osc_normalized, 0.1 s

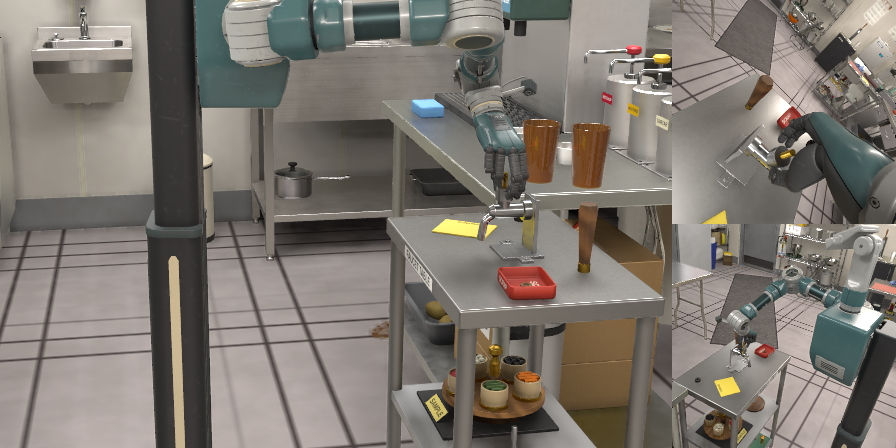R 508 -16 128, -1 0 -100, 31 -95 0, 40, tips 15 19 125, 23 74 125, 6 74 125, -10 40 66, -22 39 59. Base. Camera 115 -1923 652, 4 95 -30, 100 -4 1

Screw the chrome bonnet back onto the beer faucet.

[0.000, 0.000, 0.000, 0.001, 0.001, 0.327, 0.17, 0.000, 0.000, 0.000, 0.000, 0.000, 0.000, 0.000, 0.000, 0.000, 0.000, 0.000, 0.000, 0.000, 0.000, 0.000, 0.000, 0.000, 0.000]
